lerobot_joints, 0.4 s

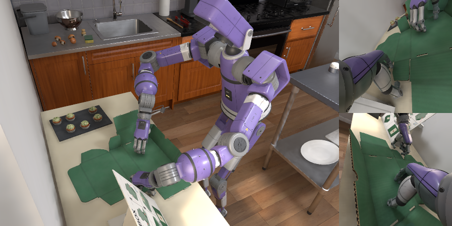R joints 90 38 -89 99 56 -45 23, 512 -36 867, 0 0 -100, 69 73 0, 60, tips 15 8 124, 21 84 125, 4 82 124, -12 84 122. L joints 74 23 -33 49 75 -67 -61, 634 172 853, 4 -7 -100, -50 86 -9, 28, tips 16 -17 107, 16 -77 107, 6 -44 74, -10 -41 66. Torso joints 457. Base. Camera 947 782 1772, -46 -65 -60, -84 54 5
{"right_j1.pos": 90.1, "right_j2.pos": 37.8, "right_j3.pos": -89.3, "right_j4.pos": 99.0, "right_j5.pos": 56.1, "right_j6.pos": -44.8, "right_j7.pos": 23.0, "right_grip.pos": 62, "right_thumb_x.pos": 14.6, "right_thumb_y.pos": 8.2, "right_thumb_z.pos": 124.2, "right_index_x.pos": 21.0, "right_index_y.pos": 83.8, "right_index_z.pos": 124.8, "right_middle_x.pos": 3.8, "right_middle_y.pos": 81.8, "right_middle_z.pos": 124.5, "right_ring_x.pos": -12.1, "right_ring_y.pos": 83.5, "right_ring_z.pos": 121.9, "left_j1.pos": 74.0, "left_j2.pos": 23.1, "left_j3.pos": -33.4, "left_j4.pos": 48.6, "left_j5.pos": 74.9, "left_j6.pos": -66.6, "left_j7.pos": -60.8, "left_grip.pos": 30, "left_thumb_x.pos": 16.3, "left_thumb_y.pos": -16.9, "left_thumb_z.pos": 107.1, "left_index_x.pos": 16.0, "left_index_y.pos": -77.2, "left_index_z.pos": 107.4, "left_middle_x.pos": 6.1, "left_middle_y.pos": -43.5, "left_middle_z.pos": 74.3, "left_ring_x.pos": -10.0, "left_ring_y.pos": -40.6, "left_ring_z.pos": 66.2, "t1.pos": 457.4, "forward.pos": 0.0, "left.pos": 0.0, "turn_left.pos": 0.0}

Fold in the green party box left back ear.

{"right_j1.pos": 88.7, "right_j2.pos": 37.7, "right_j3.pos": -89.9, "right_j4.pos": 97.9, "right_j5.pos": 55.0, "right_j6.pos": -43.3, "right_j7.pos": 22.8, "right_grip.pos": 45, "right_thumb_x.pos": 15.6, "right_thumb_y.pos": 18.0, "right_thumb_z.pos": 123.9, "right_index_x.pos": 21.0, "right_index_y.pos": 79.2, "right_index_z.pos": 125.8, "right_middle_x.pos": 3.8, "right_middle_y.pos": 81.5, "right_middle_z.pos": 124.4, "right_ring_x.pos": -12.1, "right_ring_y.pos": 83.4, "right_ring_z.pos": 121.8, "left_j1.pos": 74.2, "left_j2.pos": 21.7, "left_j3.pos": -33.7, "left_j4.pos": 47.2, "left_j5.pos": 74.4, "left_j6.pos": -65.7, "left_j7.pos": -61.0, "left_grip.pos": 30, "left_thumb_x.pos": 16.2, "left_thumb_y.pos": -16.7, "left_thumb_z.pos": 107.1, "left_index_x.pos": 16.4, "left_index_y.pos": -77.6, "left_index_z.pos": 107.5, "left_middle_x.pos": 6.1, "left_middle_y.pos": -43.5, "left_middle_z.pos": 74.4, "left_ring_x.pos": -10.0, "left_ring_y.pos": -40.6, "left_ring_z.pos": 66.3, "t1.pos": 456.7, "forward.pos": 0.1, "left.pos": -0.1, "turn_left.pos": 0.0}
